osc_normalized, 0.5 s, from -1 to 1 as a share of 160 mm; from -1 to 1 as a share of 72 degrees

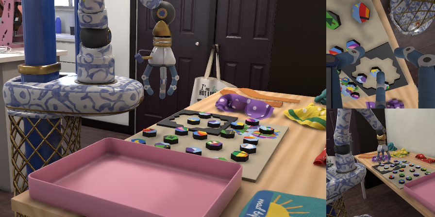R 335 -134 131, 0 -1 -100, -30 95 -1, 59, tips 0 -40 146, 31 18 146, -31 18 146. Base. Camera 565 -1330 382, -18 95 -24, 98 19 3

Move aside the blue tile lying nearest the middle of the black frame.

[0.473, 0.373, -0.254, 0.006, 0.000, 0.087, 0.23, 0.000, 0.061, 0.001, 0.005, -0.005, 0.002, 0.002, 0.002, 0.002, 0.000, 0.000, 0.000]
